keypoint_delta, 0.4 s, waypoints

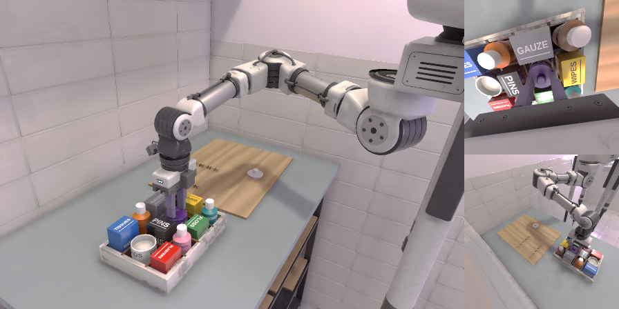R -111 477 657, 1 100 0, 46 -1 89, 31. Base. Camera 562, 2 44 90, 100 -6 0

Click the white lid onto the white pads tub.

R530460541500500498500500498 B500500500
